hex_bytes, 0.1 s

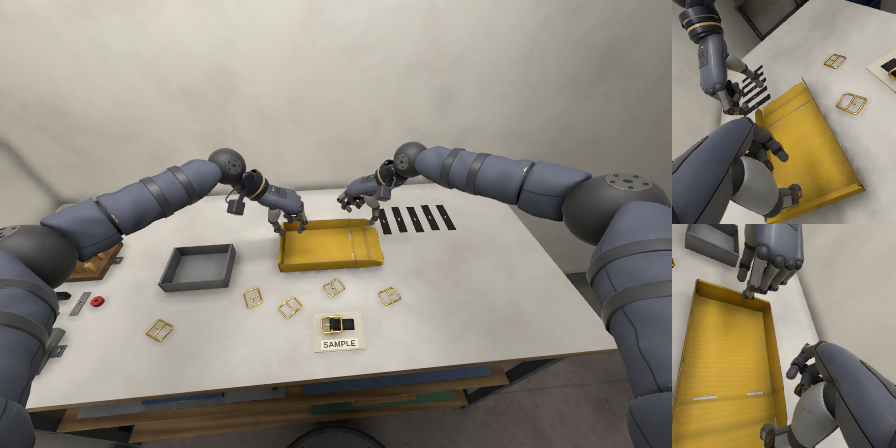R 61 496 510, 1 100 -1, -88 2 48, 38, tips 16 6 122, 17 74 108, 6 44 74, -10 40 66, -21 39 60. L -116 496 455, 0 100 -1, -98 0 -18, 18, tips 15 -24 124, 15 -70 125, 6 -43 74, -10 -40 66, -21 -39 59. Base. Head 0 46. Camera 585, 0 72 69, 100 0 0

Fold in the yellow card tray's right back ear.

7618098427EC7FD959B928038117E68027C38028008008008008008008008008008127B98487FF7FB7DFD1B800800800800800800800800800800800800800800800800800800800800
